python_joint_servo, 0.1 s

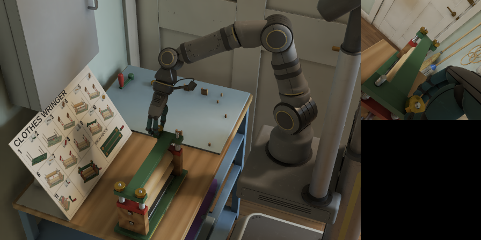R joints 24 14 38 105 33 55 -86, 433 176 187, -1 0 -100, 14 99 0, 23, tips 12 19 104, 18 55 105, 3 55 105. Torso joints 428. Base. Camera -86 1260 1249, 29 -70 -65, -93 -37 -1
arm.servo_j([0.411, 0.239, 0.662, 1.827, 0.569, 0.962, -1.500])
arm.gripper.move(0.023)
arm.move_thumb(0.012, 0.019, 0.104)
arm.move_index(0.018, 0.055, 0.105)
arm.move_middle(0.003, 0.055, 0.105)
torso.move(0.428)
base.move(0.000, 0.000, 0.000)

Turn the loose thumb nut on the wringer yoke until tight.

arm.servo_j([0.375, -0.026, 0.656, 2.083, 0.587, 0.560, -0.890])
arm.gripper.move(0.008)
arm.move_thumb(0.014, 0.032, 0.101)
arm.move_index(0.017, 0.046, 0.103)
arm.move_middle(0.003, 0.051, 0.104)
